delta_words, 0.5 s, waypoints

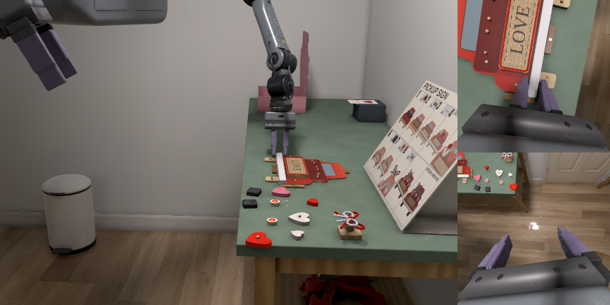R -248 95 687, 43 90 6, 16 -1 -99, 94. L 160 430 1386, -2 93 -37, -100 0 6, 24. Camera 456, 0 30 95, 100 0 0

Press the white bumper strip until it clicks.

L up 2 close 16
